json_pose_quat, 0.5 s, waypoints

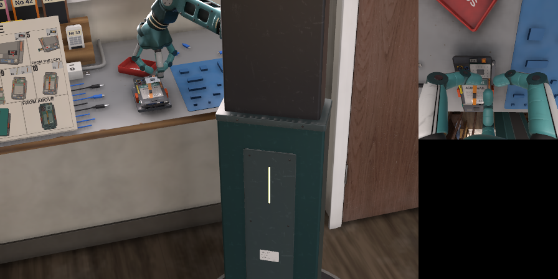R 247 404 50, 0 0 -100, -1 -100 0, 22, tips 0 -21 137, 16 9 135, -16 9 135. Base. Camera -1395 -237 979, 80 24 -55, 26 -96 -5
{"arm": {"position": [0.247, 0.404, 0.050], "rotation": [0.002, -1.000, 0.006, 0.001], "gripper": 0.022, "thumb": [0.000, -0.021, 0.137], "index": [0.016, 0.009, 0.135], "middle": [-0.016, 0.009, 0.135]}, "base": [0.000, 0.000, 0.000]}

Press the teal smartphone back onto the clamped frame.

{"arm": {"position": [0.247, 0.373, 0.065], "rotation": [0.001, -1.000, 0.007, 0.002], "gripper": 0.030, "thumb": [0.000, -0.023, 0.136], "index": [0.020, 0.012, 0.137], "middle": [-0.019, 0.011, 0.136]}}
